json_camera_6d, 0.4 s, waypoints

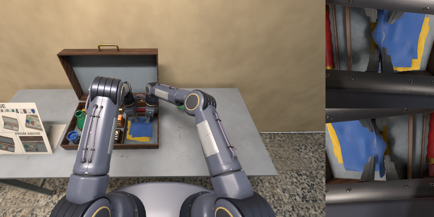R -92 70 905, -21 78 60, 0 -61 79, 18. L -160 70 904, 21 77 60, 1 61 -79, 4. Base. Head 0 52. Camera 801, 0 -62 -79
{"right": {"position": [-0.092, 0.070, 0.905], "rotation": [-0.979, -0.161, -0.127, -0.003, -0.609, 0.793], "gripper": 0.018}, "left": {"position": [-0.160, 0.070, 0.904], "rotation": [0.978, -0.168, -0.123, 0.005, 0.611, -0.792], "gripper": 0.004}, "base": [0.000, 0.000, 0.000], "head": [0.000, 0.901]}

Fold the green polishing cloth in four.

{"right": {"position": [-0.092, 0.066, 0.904], "rotation": [-0.979, -0.161, -0.127, -0.003, -0.609, 0.793], "gripper": 0.025}, "left": {"position": [-0.161, 0.069, 0.904], "rotation": [0.978, -0.169, -0.122, 0.006, 0.610, -0.792], "gripper": 0.024}, "base": [0.000, 0.000, 0.000], "head": [0.000, 0.901]}
